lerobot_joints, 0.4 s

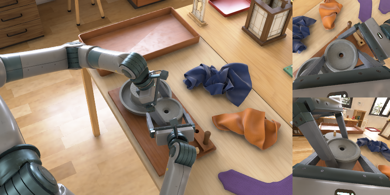R joints 23 32 -18 114 -106 60 -28, 629 -103 92, 44 82 -37, 88 -48 -1, 125. L joints 67 9 -64 102 -126 93 34, 627 -110 110, 33 -33 -89, -71 -71 0, 125. Torso joints 626. Camera 61 -702 1115, 41 52 -75, 79 -62 0
{"right_j1.pos": 23.4, "right_j2.pos": 31.6, "right_j3.pos": -18.3, "right_j4.pos": 114.2, "right_j5.pos": -105.7, "right_j6.pos": 59.8, "right_j7.pos": -28.2, "right_grip.pos": 98, "left_j1.pos": 67.1, "left_j2.pos": 9.3, "left_j3.pos": -63.7, "left_j4.pos": 102.4, "left_j5.pos": -126.5, "left_j6.pos": 92.6, "left_j7.pos": 34.3, "left_grip.pos": 98, "t1.pos": 626.2}

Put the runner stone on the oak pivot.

{"right_j1.pos": 30.1, "right_j2.pos": 28.5, "right_j3.pos": -20.3, "right_j4.pos": 120.5, "right_j5.pos": -115.8, "right_j6.pos": 64.4, "right_j7.pos": -12.5, "right_grip.pos": 85, "left_j1.pos": 71.8, "left_j2.pos": 12.9, "left_j3.pos": -58.9, "left_j4.pos": 104.2, "left_j5.pos": -118.3, "left_j6.pos": 95.3, "left_j7.pos": 29.7, "left_grip.pos": 85, "t1.pos": 626.7}
